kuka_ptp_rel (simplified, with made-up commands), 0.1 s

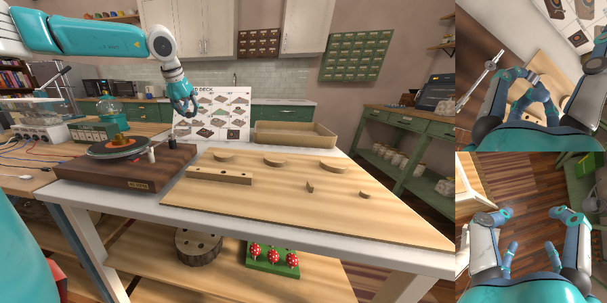R joints 64 91 -36 123 -96 92 -10, 440 -391 321, 47 -12 -87, -48 -87 -13, 76, tips 0 -45 123, 44 0 123, 0 44 123, -45 0 123. L joints 31 88 -27 107 -112 75 57, 478 524 178, 42 21 -88, 78 41 47, 72, tips 0 103 102, 17 0 124, 0 17 79, -17 0 124. Torso joints 458. Base. Head 40 23. Camera 147 60 267, 70 59 -39, 65 -76 0

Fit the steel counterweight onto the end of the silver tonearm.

R: GRIP(75.5)
L: PTP_REL {A1 -1.43, A2 -0.21, A3 -0.27, A4 -3.29, A5 0.81, A6 -2.08, A7 -2.96}
L: GRIP(72.4)
